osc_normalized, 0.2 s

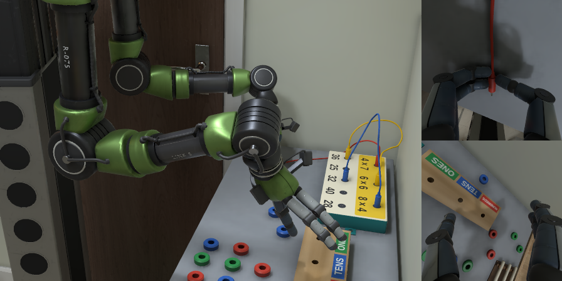R 466 -315 141, 58 -21 -79, 35 -81 47, 126, tips 0 -75 146, 12 74 147, -12 74 147. L 438 176 0, 0 0 -100, 28 -96 0, 6, tips 0 14 129, 12 -9 131, -12 -11 131. Base. Camera 294 -1109 713, -1 90 -44, 100 1 0

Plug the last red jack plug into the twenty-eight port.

[0.000, 0.000, 0.000, 0.000, 0.000, 0.000, -1.00, 0.000, 0.000, 0.000, 0.000, 0.000, 0.000, 0.000, 0.000, 0.000, 0.006, -0.002, 0.115, 0.000, 0.000, 0.000, 1.00, 0.000, -0.031, -0.023, 0.000, 0.016, -0.013, 0.000, 0.017, -0.017, 0.000, 0.000, 0.000]
